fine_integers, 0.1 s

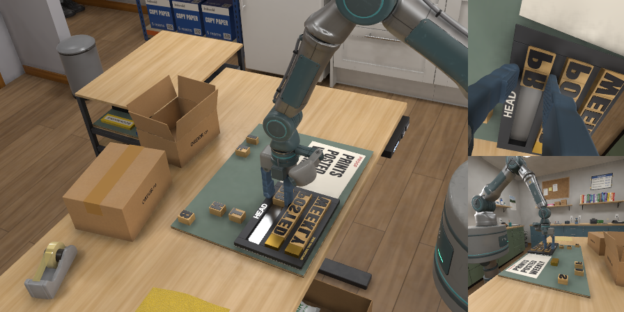R 536 -126 39, 0 0 -100, -95 30 0, 40. Base. Camera 362 856 982, 23 -75 -62, -97 -21 -10
53594,-12638,3857,-18530,25325,-25,3972,0,0,0

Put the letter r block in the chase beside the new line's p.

53575,-12618,4122,-18522,25323,-53,3972,9,-11,0
